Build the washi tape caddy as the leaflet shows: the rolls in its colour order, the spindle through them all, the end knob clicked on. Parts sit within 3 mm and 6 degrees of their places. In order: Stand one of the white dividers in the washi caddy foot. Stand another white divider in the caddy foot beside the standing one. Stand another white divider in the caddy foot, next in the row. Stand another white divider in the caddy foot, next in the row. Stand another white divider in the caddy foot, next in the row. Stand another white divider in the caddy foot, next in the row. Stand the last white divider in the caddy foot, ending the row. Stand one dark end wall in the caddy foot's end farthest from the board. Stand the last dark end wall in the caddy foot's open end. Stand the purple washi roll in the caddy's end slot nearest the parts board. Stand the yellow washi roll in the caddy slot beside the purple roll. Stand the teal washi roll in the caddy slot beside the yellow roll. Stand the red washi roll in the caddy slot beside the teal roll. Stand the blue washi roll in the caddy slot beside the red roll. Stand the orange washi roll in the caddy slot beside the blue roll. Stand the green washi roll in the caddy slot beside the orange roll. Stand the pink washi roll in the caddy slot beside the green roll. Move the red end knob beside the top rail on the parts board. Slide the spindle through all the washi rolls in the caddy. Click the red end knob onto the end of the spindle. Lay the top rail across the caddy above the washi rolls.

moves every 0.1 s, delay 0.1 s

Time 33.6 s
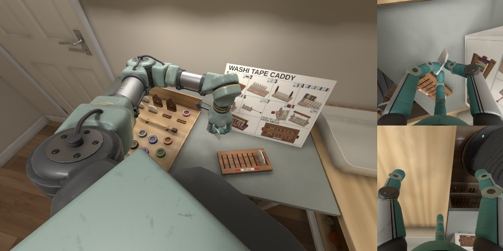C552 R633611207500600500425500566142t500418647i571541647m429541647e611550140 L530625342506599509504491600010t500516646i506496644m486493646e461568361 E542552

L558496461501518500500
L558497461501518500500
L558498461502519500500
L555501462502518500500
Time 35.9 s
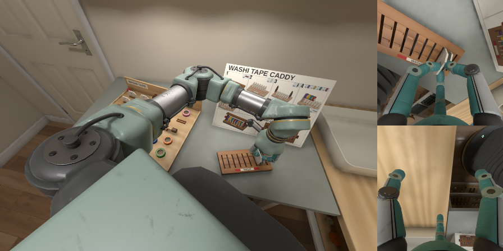C552 R632611207500600500425500566142t500418647i571541647m429541647e611550140 L568629318508599509543489590010t500516646i506496644m486493646e503570350 E542552

L497502499
L498503499
L498503499
L499503500
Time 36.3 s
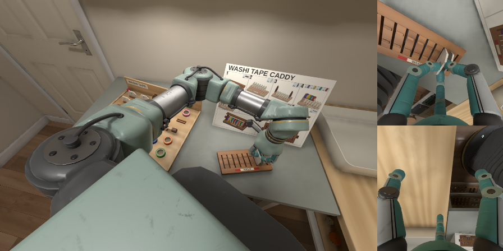C552 R632611207500600500425500566142t500418647i571541647m429541647e611550140 L567630317508599509544489589010t500516646i506496644m486493646e503571350 E542552

L499503500
hold
L498501499
L498501499498500500500
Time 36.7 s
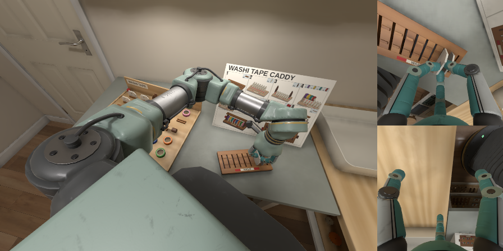C552 R632611207500600500425500566142t500418647i571541647m429541647e611550140 L567632317508599509544489589010t500516646i506496644m486493646e503571349 E542552

L498502500496500500500
L498502502495500499500
L498503503495500499500
L499503503495500499500
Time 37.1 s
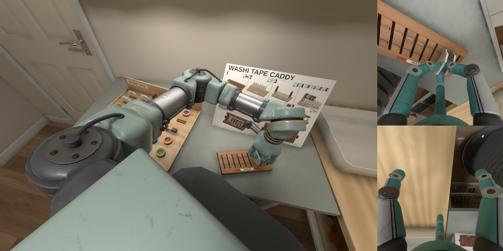C552 R632611207500600500425500566142t500418647i571541647m429541647e611550140 L567632317508600506544491589010t500516646i506496644m486493646e502573350 E542552

L499503502
L499502501497500500500
hold
hold
